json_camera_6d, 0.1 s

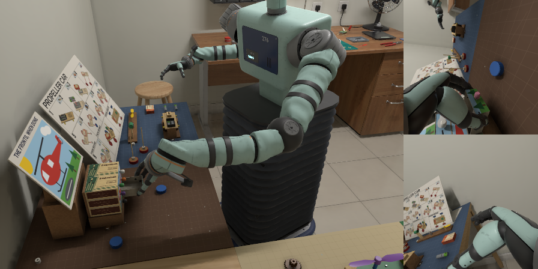R -133 -265 1484, -8 75 -66, -99 0 12, 81, tips 13 -10 103, 18 89 104, 3 90 105. L -171 137 899, -55 76 36, 17 52 -84, 47, tips 13 -9 104, 18 -68 105, 3 -68 105. Base. Camera 637, -1 -85 -52
{"right": {"position": [-0.133, -0.265, 1.484], "rotation": [-0.088, -0.663, -0.744, -0.993, 0.000, 0.118], "gripper": 0.081, "thumb": [0.013, -0.010, 0.103], "index": [0.018, 0.089, 0.104], "middle": [0.003, 0.090, 0.105]}, "left": {"position": [-0.171, 0.137, 0.899], "rotation": [0.819, 0.400, 0.410, 0.168, 0.517, -0.839], "gripper": 0.047, "thumb": [0.013, -0.009, 0.104], "index": [0.018, -0.068, 0.105], "middle": [0.003, -0.068, 0.105]}, "base": [0.000, 0.000, 0.000]}

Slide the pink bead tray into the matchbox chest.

{"right": {"position": [-0.133, -0.265, 1.484], "rotation": [-0.088, -0.663, -0.743, -0.993, 0.001, 0.117], "gripper": 0.081, "thumb": [0.013, -0.010, 0.103], "index": [0.018, 0.089, 0.104], "middle": [0.003, 0.090, 0.105]}, "left": {"position": [-0.189, 0.140, 0.897], "rotation": [0.819, 0.401, 0.411, 0.170, 0.515, -0.840], "gripper": 0.032, "thumb": [0.014, -0.025, 0.102], "index": [0.018, -0.057, 0.104], "middle": [0.003, -0.061, 0.104]}, "base": [0.000, 0.000, 0.000]}
